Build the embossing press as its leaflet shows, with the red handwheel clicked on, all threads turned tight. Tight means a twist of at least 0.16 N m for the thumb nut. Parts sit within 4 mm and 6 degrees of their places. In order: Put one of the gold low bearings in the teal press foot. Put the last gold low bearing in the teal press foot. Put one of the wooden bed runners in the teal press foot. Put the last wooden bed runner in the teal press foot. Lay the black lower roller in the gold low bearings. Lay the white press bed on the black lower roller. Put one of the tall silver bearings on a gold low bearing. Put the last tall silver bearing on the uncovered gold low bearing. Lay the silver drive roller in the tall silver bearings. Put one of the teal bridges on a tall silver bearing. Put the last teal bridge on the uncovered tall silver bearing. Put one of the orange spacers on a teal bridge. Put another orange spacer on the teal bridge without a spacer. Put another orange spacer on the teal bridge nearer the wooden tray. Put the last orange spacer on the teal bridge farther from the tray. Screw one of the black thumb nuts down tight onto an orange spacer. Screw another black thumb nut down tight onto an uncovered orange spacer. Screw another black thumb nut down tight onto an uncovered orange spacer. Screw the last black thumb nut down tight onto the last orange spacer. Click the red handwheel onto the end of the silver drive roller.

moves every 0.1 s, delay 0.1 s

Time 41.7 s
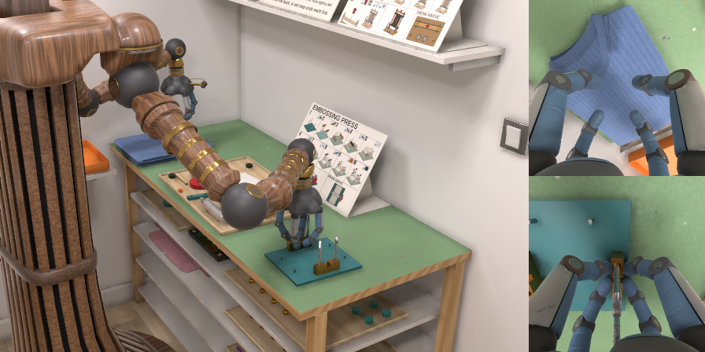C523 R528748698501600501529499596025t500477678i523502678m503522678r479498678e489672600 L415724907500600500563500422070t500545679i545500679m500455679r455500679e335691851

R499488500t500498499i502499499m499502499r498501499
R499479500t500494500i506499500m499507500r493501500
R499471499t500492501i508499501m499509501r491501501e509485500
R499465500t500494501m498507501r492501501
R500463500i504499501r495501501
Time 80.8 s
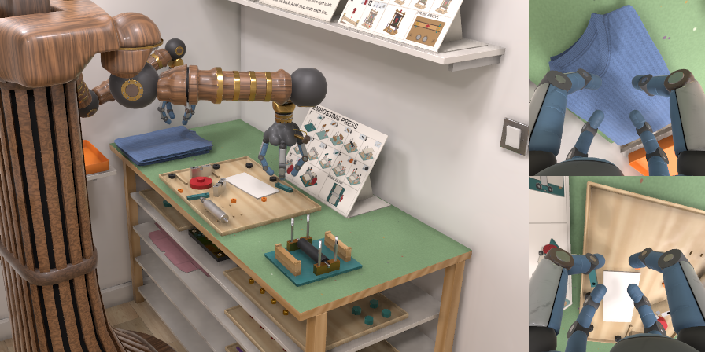C523 R517730788500600498400500505058t500461679i539500679m500538679r461500679e528627690 L415724907500600500563500422070t500545679i545500679m500455679r455500679e335691851

R495521526
R499520510
R500512501
hold
hold
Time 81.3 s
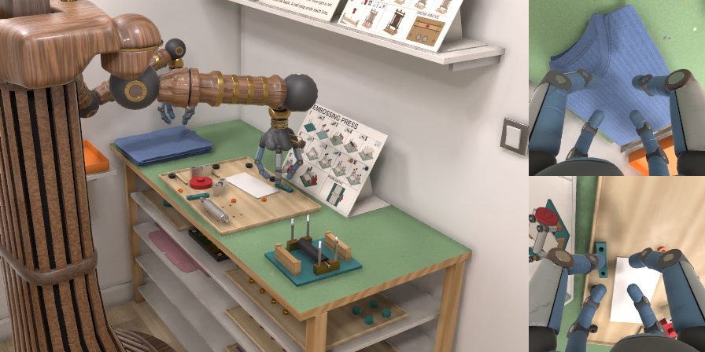C523 R514740802499600499400499502058t500461679i539500679m500538679r461500679e523636703 L415724907500600500563500422070t500545679i545500679m500455679r455500679e335691851

hold
hold
hold
R501499498
R501499497
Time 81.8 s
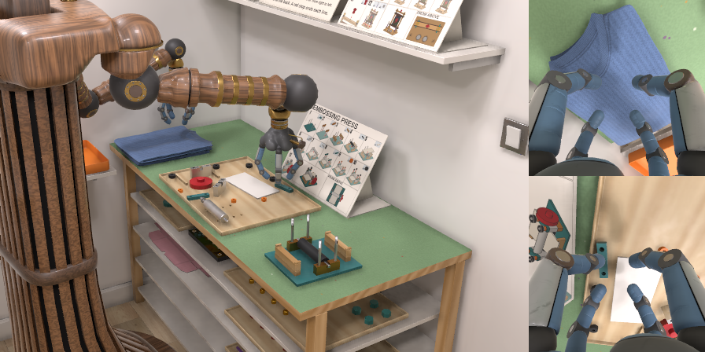C523 R514740802500600500400500502058t500461679i539500679m500538679r461500679e524636703 L415724907500600500563500422070t500545679i545500679m500455679r455500679e335691851

hold
hold
hold
R500511499500499500500
R501521499e495514508
R501523499e495512507
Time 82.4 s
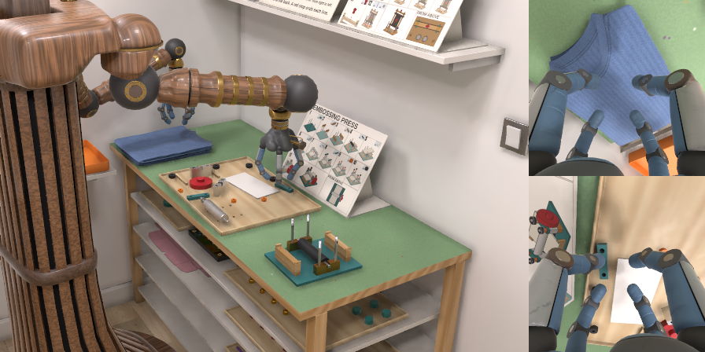C523 R515742802500600500400500502058t500461679i539500679m500538679r461500679e523637703 L415724907500600500563500422070t500545679i545500679m500455679r455500679e335691851

R500518499
R499510499
hold
hold
Rt500498501r499500501
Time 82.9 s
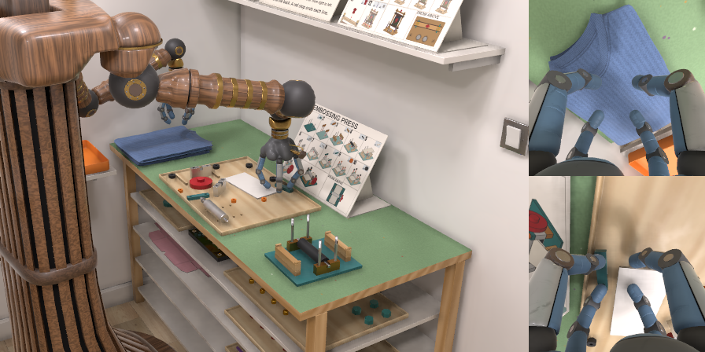C523 R515749802501600500400501501057t500462678i539500679m500538679r462500678e522640704 L415724907500600500563500422070t500545679i545500679m500455679r455500679e335691851

hold
R499503496500502501500
R500502495500504501500
R500502493500504501500
R500502492499504501500t500497501r499499501
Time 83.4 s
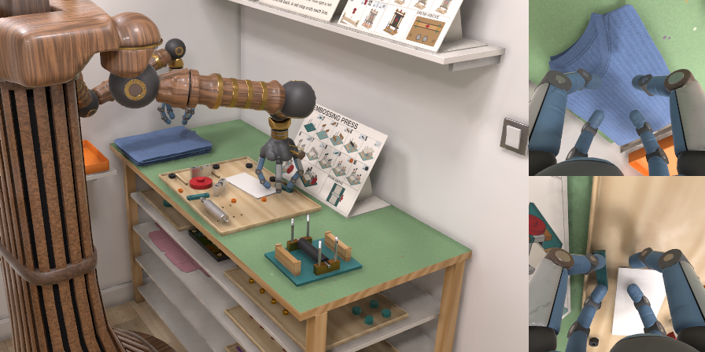C523 R515749802501600501400501505057t500462678i539500679m500538679r461501679e523640703 L415724907500600500563500422070t500545679i545500679m500455679r455500679e335691851

R501503492499505501500
R501503493499505501500
R500503492499505501500
R500503492499505501500
R500503492499504500500t500498501
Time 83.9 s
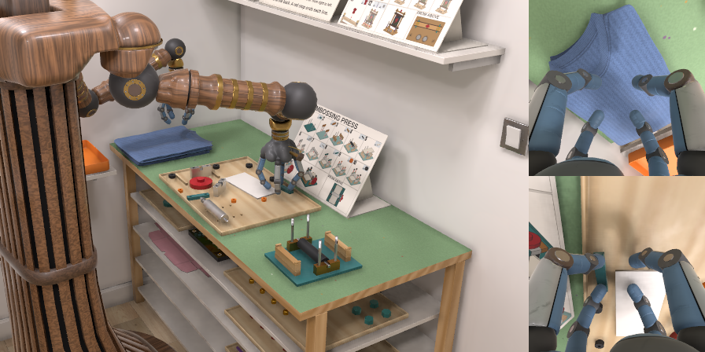C523 R516749799500600501401500513058t500461679i539500679m500538679r461500679e523641701 L415724907500600500563500422070t500545679i545500679m500455679r455500679e335691851

R499503492499504500500r500499501
R500503492499505501500
R500503492499505501500
R500503492499505501500
R499503492499505501500t500499501
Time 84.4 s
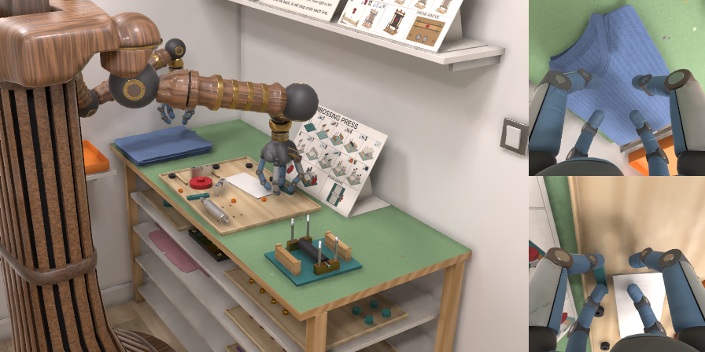C523 R516749796501600501402501522058t500461679i539500679m500538679r461500679e524641698 L415724907500600500563500422070t500545679i545500679m500455679r455500679e335691851

R499503492499504501500e500500499
R500503492499504501500
R500503492499504501500r501499500
R500503492499503501500t500501500
R500503493t500501499
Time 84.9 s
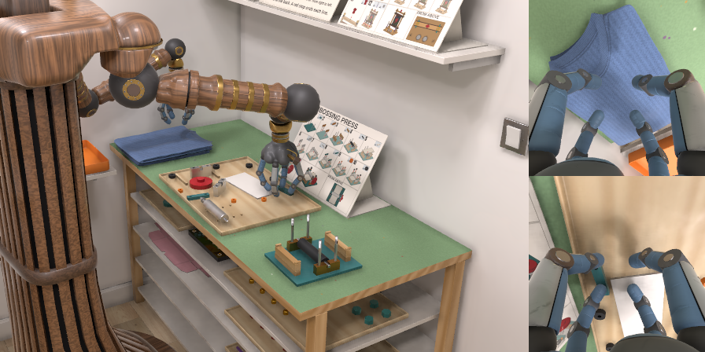C523 R516749794500600502404500529059t500460680i539500679m500538679r460500679e525640695 L415724907500600500563500422070t500545679i545500679m500455679r455500679e335691851

R500503496498501500500
hold
hold
R500501497
R500499497
R500489497
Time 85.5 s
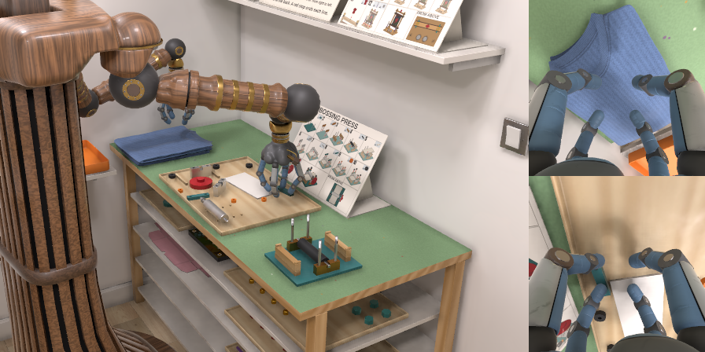C523 R516749793500600501405500530058t500461679i539500679m500538679r462500679e525640695 L415724907500600500563500422070t500545679i545500679m500455679r455500679e335691851

R499480498
R499483498
Rr500501500
R500499499
hold
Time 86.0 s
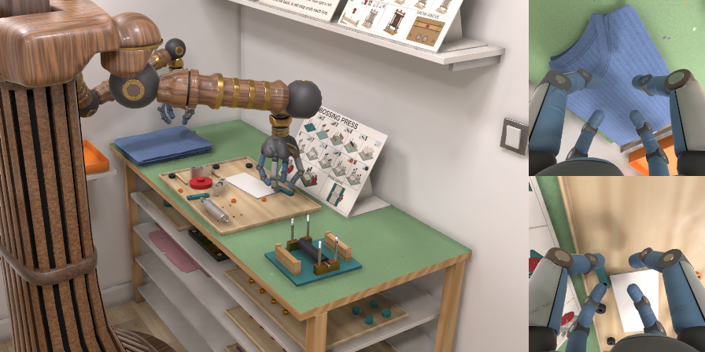C523 R515743792500600500405500530058t500461679i539500679m500538679r461499679e526637694 L415724907500600500563500422070t500545679i545500679m500455679r455500679e335691851

hold
hold
R498490500t500495500i506500500m500506500r494500500
R495480502500499500500t500489500i511500500m500511500r489500500e501488503
R486475510500497500500t500485500i516500500m500516500r484500500e499486511
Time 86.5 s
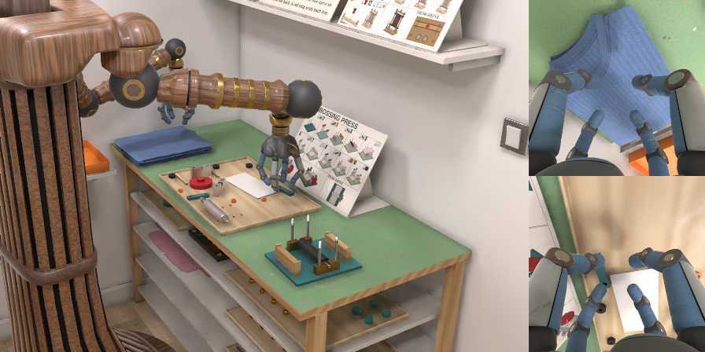C523 R515742793500600500405500530060t500460679i540500679m500540679r460500679e526637694 L415724907500600500563500422070t500545679i545500679m500455679r455500679e335691851

R475477519500495500500t500483500i518500500m500518500r482500500e495491523
R465486527500493500500t500483500i518500500m500518500r482500500e491496533
R460496531500491500500t500483500i518500500m500518500r482500500e487503540
R460504530500492500500t500483500i518500500m500518500r482500500e485507540
R465510526500493500500t500482500i519500500m500519500r481500500e485510534
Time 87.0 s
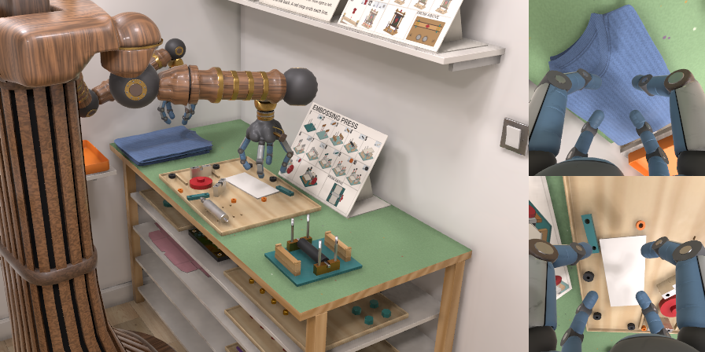C523 R500733805500600500402500519111t500434679i565500679m500564679r435500679e523632707 L415724907500600500563500422070t500545679i545500679m500455679r455500679e335691851

R478516515501495500500t500483500i518500500m500518500r482500500e489514521
R491517505r488500499e493514511
R498511500
hold
hold
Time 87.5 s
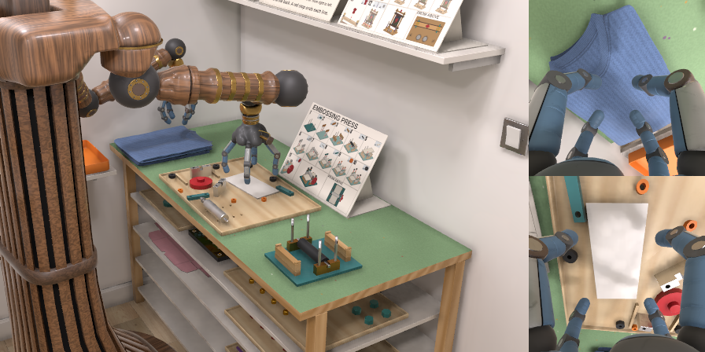C523 R490740813500600500401500512155t500413679i587500679m500587679r413500679e518637717 L415724907500600500563500422070t500545679i545500679m500455679r455500679e335691851

hold
hold
hold
R500508498
R500518498
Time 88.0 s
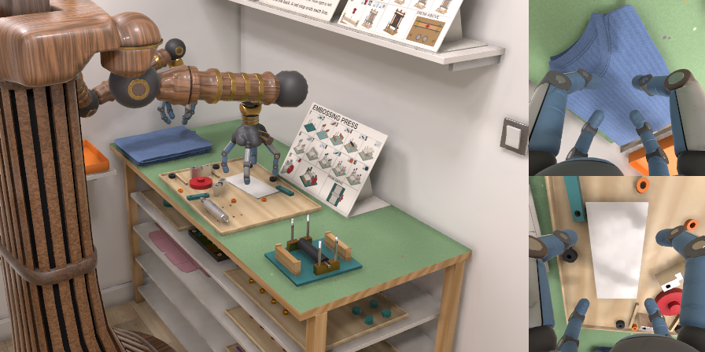C523 R490740813500600500401500512156t500412679i588500679m500588679r412500679e518637717 L415724907500600500563500422070t500545679i545500679m500455679r455500679e335691851

R500522499
R501521499500500500500e495513505
R500517498e495510506
R499511499500500500500e496508504
R500505499e497505504
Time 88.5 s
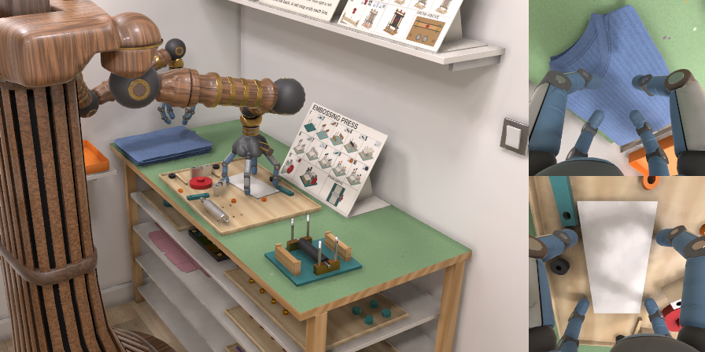C523 R490751813500600500401500512156t500412679i588500679m500588679r412500679e516643718 L415724907500600500563500422070t500545679i545500679m500455679r455500679e335691851

hold
hold
hold
Rt500506500i495500500m499496500r506500501
Rr506500500
hold
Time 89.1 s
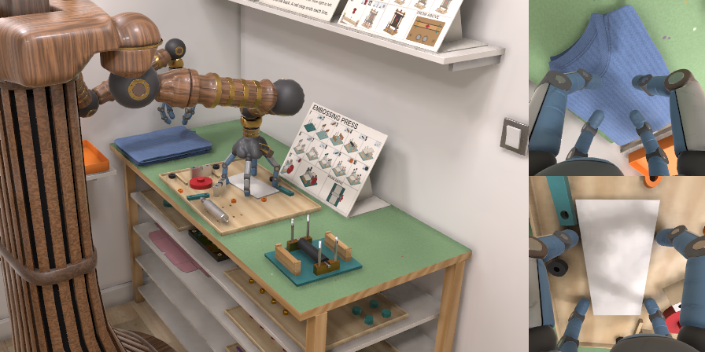C523 R490752813499600500401499512152t500415679i588500679m500587679r413500679e516644719 L415724907500600500563500422070t500545679i545500679m500455679r455500679e335691851

Ri494500500m500496500
Rm500495500r506500501
Ri494500501r506500501
Rt500502500i494500501m500495500
Rm500495500r506500500
Rt500503500m500495500
Rm500499500r506500500
Rt500498499r506500500
Rt500498500r506500501
Rt500498500i499500500r506500501
Rt500504501i494500501m500494501r507500501
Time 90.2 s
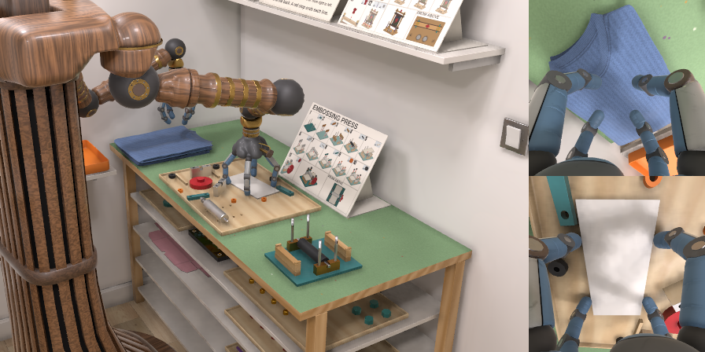C523 R490752813500600500401500512143t500418679i583500679m500581679r420500678e516644719 L415724907500600500563500422070t500545679i545500679m500455679r455500679e335691851

Rt500507500i490500500m500490500r510500500
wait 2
Ri493499501
Rm498493501
hold
Rm498493500r508501500
hold
Rr508502500
hold
R500500497
R500499497i494498500
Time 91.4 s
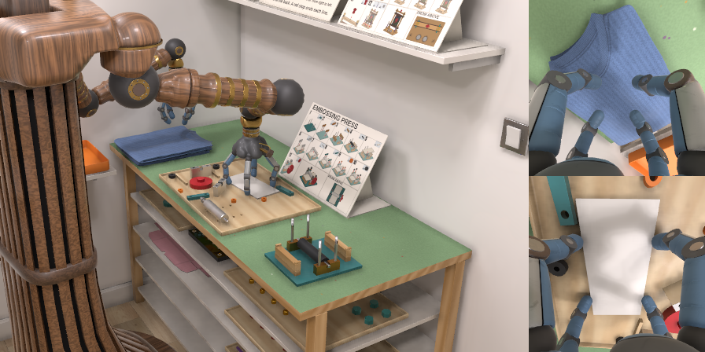C523 R490752813500600500401500512137t500421679i580500679m501578679r423499678e515644719 L415724907500600500563500422070t500545679i545500679m500455679r455500679e335691851

R500497498t500506500i492498500m498491500r510502500
R500495498t500506500i492498500
R500493498t500506500i491500500m500491500r509501500
R500491499t500505500i492501500m499491500r510501500
R500489499t500504500i492501500m498490500r511502500
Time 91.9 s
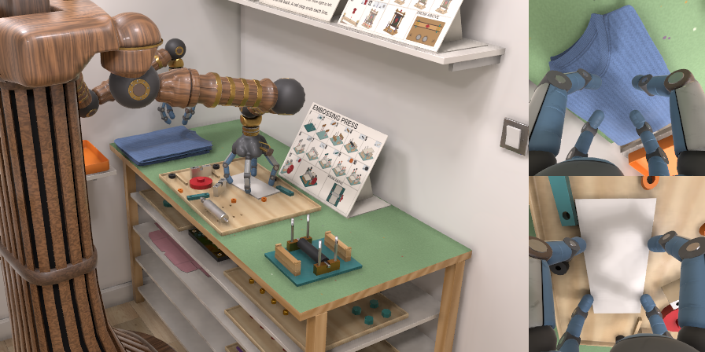C523 R490750813500600500401500512126t500427679i573499679m502573679r427498679e516643718 L415724907500600500563500422070t500545679i545500679m500455679r455500679e335691851

R500491499t500503499i494500499m497490499r511503499
Rt500503500i495500499m496489499r512504499
Rt500503500i495500500m496488499r512504499
Rt500503500i496500500m495488499r513504499
hold
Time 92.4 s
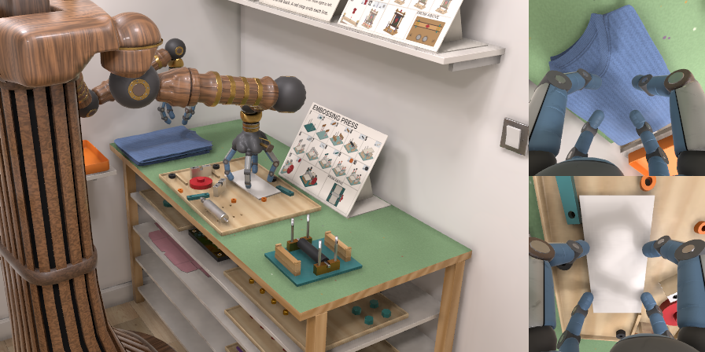C523 R490747813500600500401500512118t500433679i564500678m505570679r431495679e517641718 L415724907500600500563500422070t500545679i545500679m500455679r455500679e335691851

hold
hold
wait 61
R500501499
R500504499
R500505499
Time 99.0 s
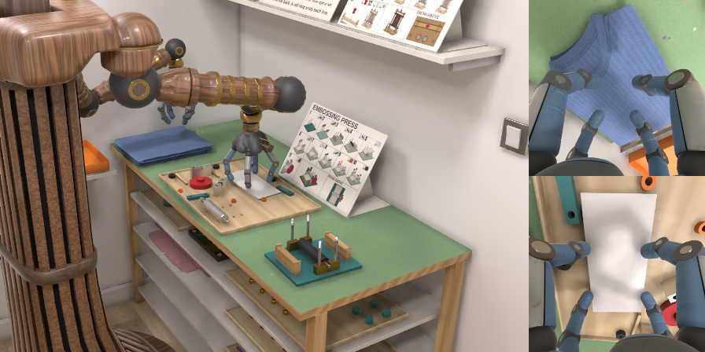C523 R490747813500600500401500512115t500435678i561500678m506570679r432493679e516641718 L415724907500600500563500422070t500545679i545500679m500455679r455500679e335691851

R500505498
R500504498
R500502499
hold
hold
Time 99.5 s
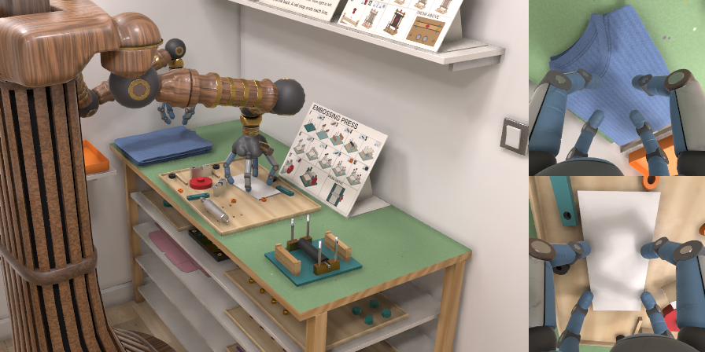C523 R490750813500600500401500512115t500435678i561500678m506570679r432493679e516643718 L415724907500600500563500422070t500545679i545500679m500455679r455500679e335691851

hold
hold
R499499499
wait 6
Rt500498500i502500500m496491499r508504499
Rt500493501i509500501m496499500r499504500
Rt500486501i517500501m496509500r490504500
Rt500486500i519500501m496512500r486504500
Ri517500500m495513500r487505500
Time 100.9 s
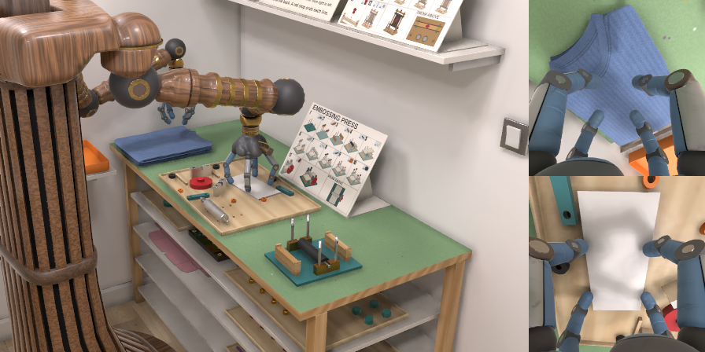C523 R490750813500600500401500512124t500427679i568500679m504571679r430495679e516643719 L415724907500600500563500422070t500545679i545500679m500455679r455500679e335691851

Ri512500499m497506500r493503500
Ri505500499r498502500
Ri499500500
hold
Ri497500500
R500499498
R501499497
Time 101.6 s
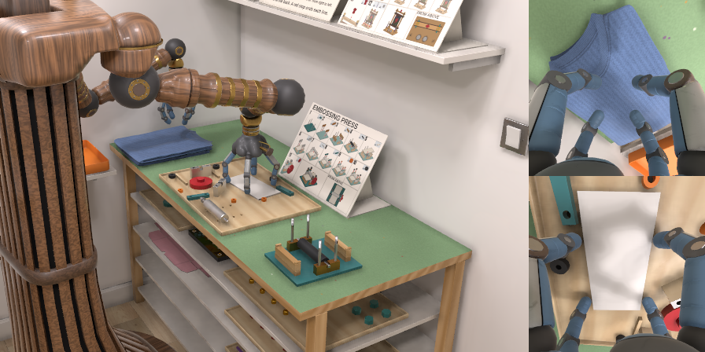C523 R490750813500600500401500512144t500418679i583500679m500582679r418500679e516643718 L415724907500600500563500422070t500545679i545500679m500455679r455500679e335691851

R502499496
R502499495500501500500
R502499495
R502499496
R501499497
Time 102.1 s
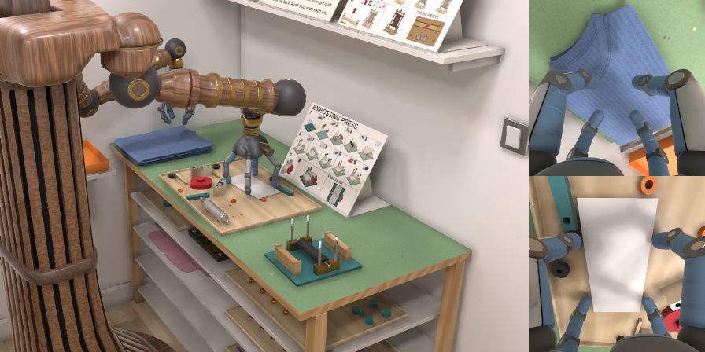C523 R491750812500600500401500513144t500418679i582500679m499582679r418500679e517643717 L415724907500600500563500422070t500545679i545500679m500455679r455500679e335691851

hold
hold
R500500498
R500501498
R500501499
hold
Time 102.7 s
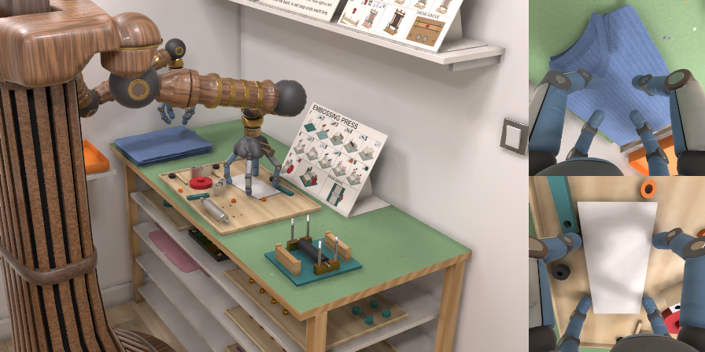C523 R491751811500600500401500513144t500418679i582500679m499582679r418500679e517644716 L415724907500600500563500422070t500545679i545500679m500455679r455500679e335691851

R499500499
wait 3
Rt500504500i495500500m501496500r504500500
hold
Rt500504500i494500500m500496500r504500500
Ri494500500m500496500r504500500
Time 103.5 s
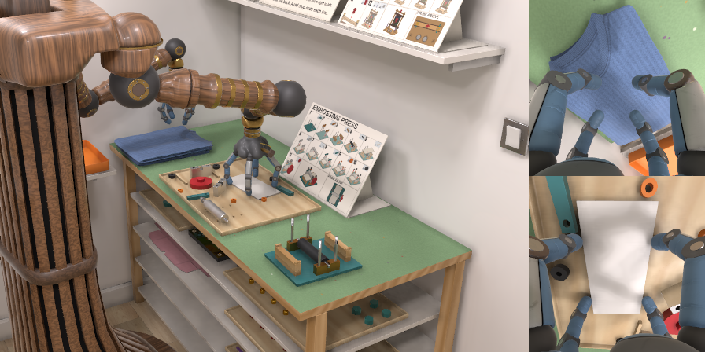C523 R491751811500600500401500513139t500421679i578500679m500580679r421500679e517644716 L415724907500600500563500422070t500545679i545500679m500455679r455500679e335691851

Rt500502500i495500500m500496500r505500500
Ri495500500m500496500
Rt500503500i500500501m500495500r505500500
Rt500505500
Rt500505500m500495500r505501500
Rt500505500m499500500r500501500
Rt500505501
Rt500500501m499500500
